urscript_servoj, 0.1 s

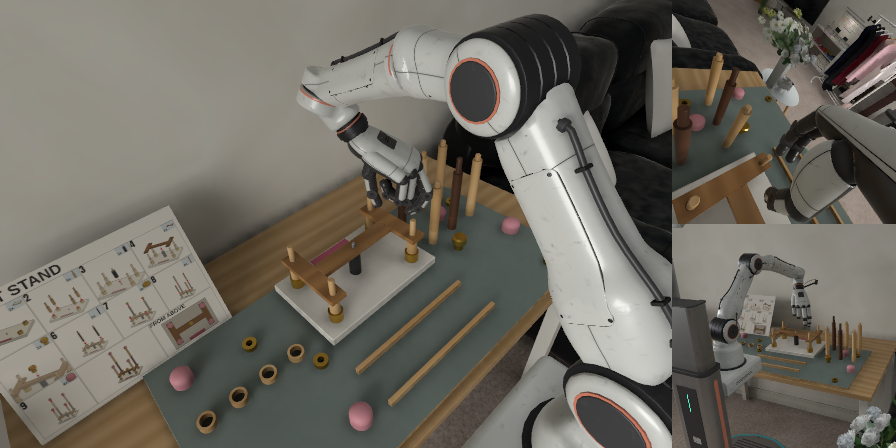R joints 8 35 80 -61 115 105, 583 -176 218, 2 1 -100, -84 -54 -2, 52, tips 22 30 177, 34 103 178, 9 103 178, -14 57 94, -30 56 85. Torso joints 496. Base. Camera 84 351 781, 62 -45 -65, -65 -76 -9
servoj([0.1417, 0.6024, 1.3898, -1.0624, 2.0087, 1.8374])
rq_move(158)
set_thumb([0.022, 0.030, 0.177])
set_index([0.034, 0.103, 0.178])
set_middle([0.009, 0.103, 0.178])
set_ring([-0.014, 0.057, 0.094])
set_little([-0.030, 0.056, 0.085])
set_torso([0.496])
set_base([0.000, 0.000, 0.0000])

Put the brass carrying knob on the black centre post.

servoj([0.1716, 0.5388, 1.5101, -1.0715, 1.8381, 1.7891])
set_thumb([0.022, 0.029, 0.177])
set_ring([-0.014, 0.057, 0.093])
set_base([0.000, 0.000, 0.0002])
